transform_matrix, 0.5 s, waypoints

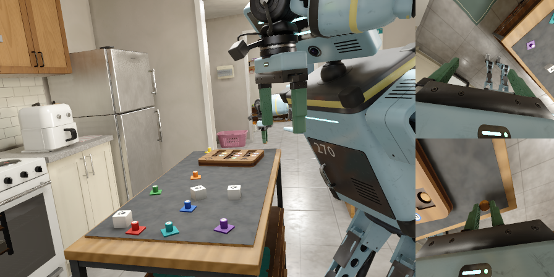R -38 -822 912, -1 -1 -100, -63 -78 2, 23. L 421 264 1188, 0 0 -100, 0 -100 0, 110. Base. Camera 691 778 1275, -23 -96 -18, -96 25 -10
right matrix: 0.777 -0.629 -0.014 -0.038 -0.630 -0.777 -0.011 -0.822 -0.003 0.017 -1.000 0.912; gripper: 0.023
left matrix: 1.000 0.001 0.001 0.421 0.001 -1.000 0.000 0.264 0.001 0.000 -1.000 1.188; gripper: 0.110
base: 0.000 0.000 0.000

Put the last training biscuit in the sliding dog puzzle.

right matrix: 0.777 -0.629 -0.008 0.082 -0.629 -0.777 -0.004 -0.727 -0.004 0.008 -1.000 0.922; gripper: 0.020
